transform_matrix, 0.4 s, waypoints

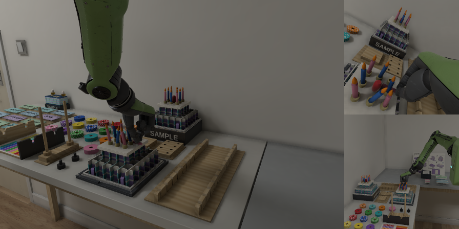R 443 -391 108, 10 6 -99, 97 -22 9, 0, tips 15 42 124, 17 53 125, 7 44 68, -10 41 61. Base. Camera -85 -731 367, 87 39 -29, 41 -91 0
matrix: 0.215 0.971 0.104 0.443 0.973 -0.222 0.061 -0.391 0.082 0.088 -0.993 0.108; gripper: 0.000; thumb: 0.015 0.042 0.124; index: 0.017 0.053 0.125; middle: 0.007 0.044 0.068; ring: -0.010 0.041 0.061
base: 0.000 0.000 0.000

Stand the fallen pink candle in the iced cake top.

matrix: 0.217 0.973 0.085 0.445 0.973 -0.222 0.059 -0.386 0.076 0.070 -0.995 0.106; thumb: 0.015 0.044 0.123; index: 0.017 0.051 0.125; middle: 0.006 0.044 0.069
